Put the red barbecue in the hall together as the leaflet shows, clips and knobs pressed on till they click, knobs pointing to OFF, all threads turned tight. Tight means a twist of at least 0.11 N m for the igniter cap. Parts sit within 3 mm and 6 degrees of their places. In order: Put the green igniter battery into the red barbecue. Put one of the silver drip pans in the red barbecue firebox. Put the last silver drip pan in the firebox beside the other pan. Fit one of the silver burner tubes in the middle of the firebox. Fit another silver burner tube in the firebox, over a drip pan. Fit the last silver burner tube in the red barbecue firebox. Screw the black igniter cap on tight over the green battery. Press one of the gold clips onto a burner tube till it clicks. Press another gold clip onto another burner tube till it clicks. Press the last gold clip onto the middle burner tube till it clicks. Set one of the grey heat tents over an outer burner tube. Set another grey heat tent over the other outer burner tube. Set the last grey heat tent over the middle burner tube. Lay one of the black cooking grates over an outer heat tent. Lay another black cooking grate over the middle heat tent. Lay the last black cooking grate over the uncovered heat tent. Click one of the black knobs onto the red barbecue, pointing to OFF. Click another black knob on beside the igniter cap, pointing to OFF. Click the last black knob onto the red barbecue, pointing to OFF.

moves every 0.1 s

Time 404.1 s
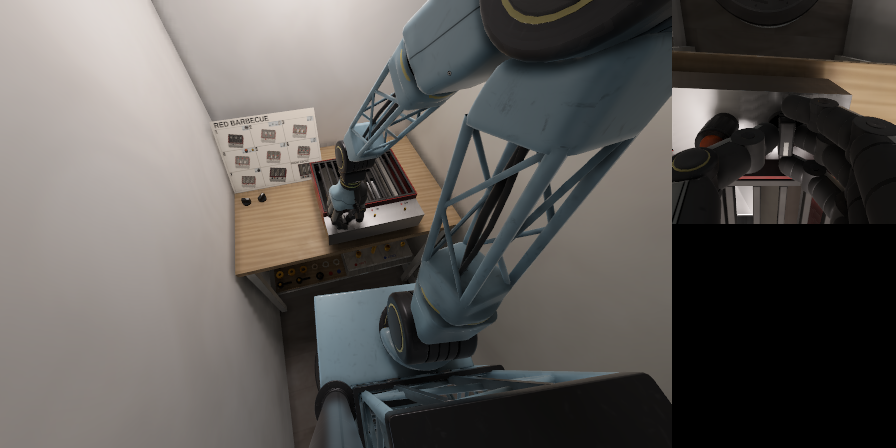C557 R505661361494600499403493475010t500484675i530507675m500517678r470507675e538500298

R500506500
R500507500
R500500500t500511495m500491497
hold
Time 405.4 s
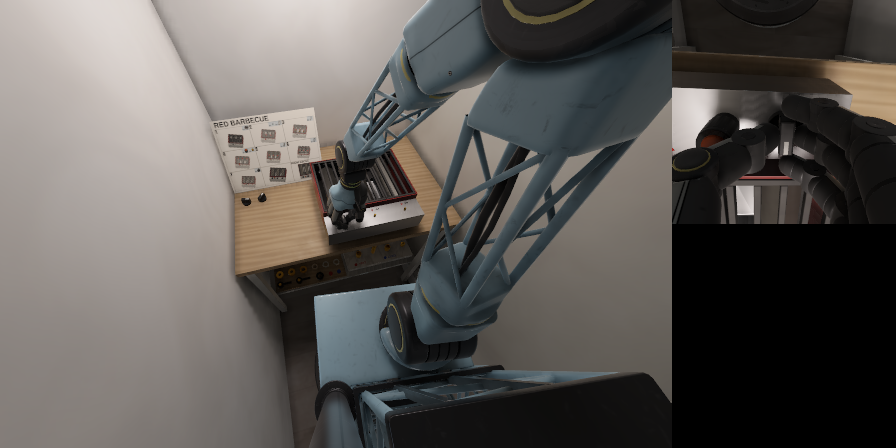C558 R505661361494600499403494475009t500485674i530507675m500518679r470507675e539500298

hold
Rm500489496r500499500
R500500500m500488496
Ri500499500
hold
Rr500499500
hold
Rm500487496
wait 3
R500500500t500505498m500494498
Rt500499500m500501500
Ri500501500r500501500
Rt500499500
Rt500499500i500502500m500501500r500502500
Rt500498500i500503500m500502500r500503500
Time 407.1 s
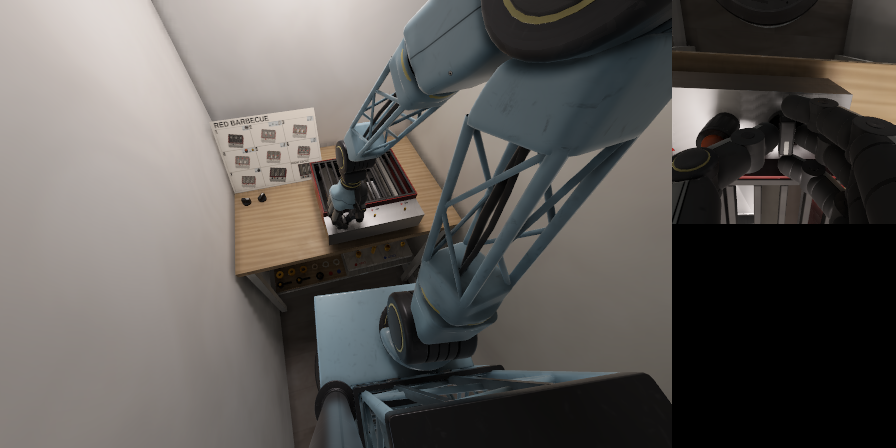C557 R505661361494600499403493475012t500484675i530506675m500519679r470506675e539500298

Rt500497500i500504500m500503500r500504500
Rt500496500i500503500m500502500r500503500
Rm500500499
Rm500499500
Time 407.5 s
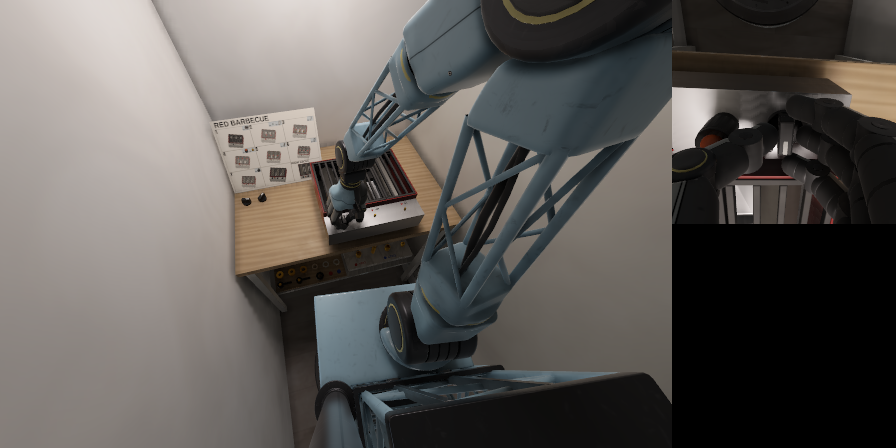C557 R505661361494600499403494475015t500483674i530510675m500521679r470510675e539500298

R501494500t500496500
R500485500
R493475503500499500500i500502501r500502501
R482469507500496500500t500500501i500505502m500498499r500506502
